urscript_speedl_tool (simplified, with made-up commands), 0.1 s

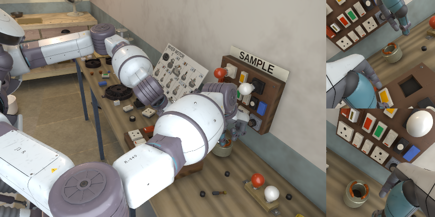R 263 555 670, -1 100 1, 87 0 49, 20, tips 22 30 154, 23 86 154, 9 54 93. L 79 610 751, 0 100 0, -90 0 -44, 22, tips 22 -28 153, 22 -88 155, 9 -54 92. Camera 686, 2 54 84, 100 -4 0

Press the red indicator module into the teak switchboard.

right: speedl(in_tool([0.048, -0.030, -0.001, 0.00, 0.00, 0.00]), a=5)
right: rq_move(213)
right: set_thumb([0.000, 0.000, 0.000])
right: set_index([0.000, 0.000, 0.000])
right: set_middle([0.000, 0.000, 0.000])
left: speedl(in_tool([-0.034, 0.003, -0.057, 0.00, 0.00, 0.00]), a=5)
left: rq_move(192)
left: set_thumb([0.000, 0.032, 0.001])
left: set_index([-0.004, -0.038, 0.001])
left: set_middle([0.000, 0.000, 0.000])
